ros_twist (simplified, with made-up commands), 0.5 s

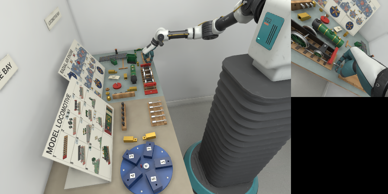R 448 -574 903, -1 0 -100, 100 0 -1, 1, tips 16 34 124, 16 57 125, 6 45 64, -10 43 57, -22 41 51. Base. Camera 558 527 1553, -4 -74 -67, -99 12 -8

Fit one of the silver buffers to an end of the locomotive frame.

twist: {linear: {x: 0.001, y: 0.021, z: -0.002}, angular: {x: 0.02, y: -0.02, z: -0.03}}
gripper: {position: 0.000}
thumb: {thumb_x: 0.000, thumb_y: 0.000, thumb_z: 0.000}
index: {index_x: 0.000, index_y: 0.000, index_z: 0.000}
middle: {middle_x: 0.000, middle_y: 0.000, middle_z: 0.000}
ring: {ring_x: 0.000, ring_y: 0.000, ring_z: 0.000}
little: {little_x: 0.000, little_y: 0.000, little_z: 0.000}
cmd_vel: {linear: {x: 0.000, y: 0.000}, angular: {z: 0.000}}
